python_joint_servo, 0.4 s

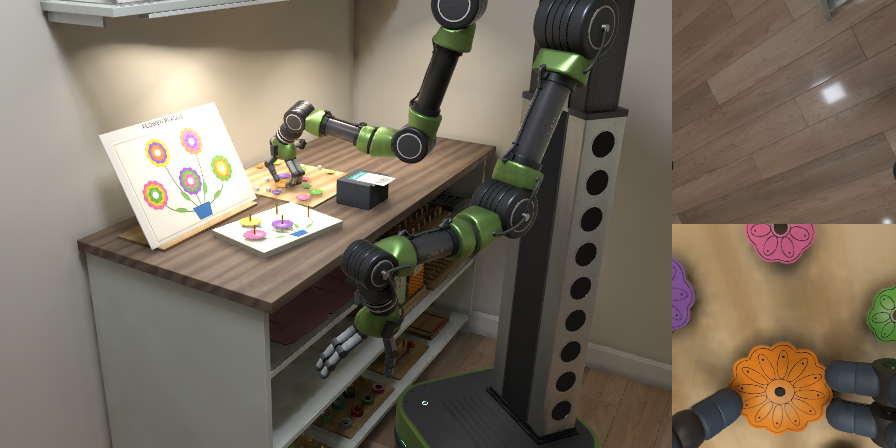R joints 44 9 93 -14 -64 -159, 433 -588 815, 0 0 -100, -45 89 0, 43, tips 0 -30 130, 12 29 131, -12 29 131. L joints 16 18 73 2 -114 -15, 565 326 765, 32 -11 -94, -95 -7 -31, 126, tips 0 75 145, 12 -74 147, -12 -74 147. Torso joints 628. Base. Camera 1011 1373 1538, -33 -86 -39, -94 35 1
right.servo_j([0.761, 0.159, 1.617, -0.238, -1.114, -2.771])
right.gripper.move(0.043)
right.move_thumb(0.000, -0.030, 0.130)
right.move_index(0.012, 0.029, 0.131)
right.move_middle(-0.012, 0.029, 0.131)
left.servo_j([0.275, 0.321, 1.278, 0.032, -1.993, -0.258])
left.gripper.move(0.126)
left.move_thumb(0.000, 0.075, 0.145)
left.move_index(0.012, -0.074, 0.147)
left.move_middle(-0.012, -0.074, 0.147)
torso.move(0.628)
base.move(0.000, 0.000, 0.000)

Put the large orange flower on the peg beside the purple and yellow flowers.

right.servo_j([0.763, 0.159, 1.615, -0.237, -1.112, -2.773])
right.gripper.move(0.028)
right.move_thumb(0.000, -0.024, 0.128)
right.move_index(0.012, 0.025, 0.130)
right.move_middle(-0.012, 0.025, 0.130)
